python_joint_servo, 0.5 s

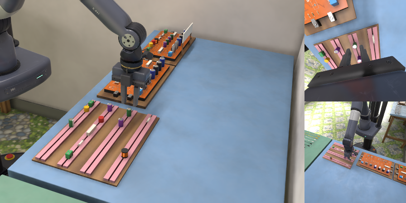R joints -15 49 80 0 51 93, 543 126 65, -1 0 -100, 98 20 -1, 29. Torso joints 514. Base. Camera 1107 -740 696, -41 75 -52, 85 52 6
arm.servo_j([-0.255, 0.861, 1.388, -0.002, 0.898, 1.627])
arm.gripper.move(0.029)
torso.move(0.514)
base.move(0.000, 0.000, 0.000)

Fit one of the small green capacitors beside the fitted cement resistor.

arm.servo_j([-0.255, 0.912, 1.395, -0.003, 0.840, 1.627])
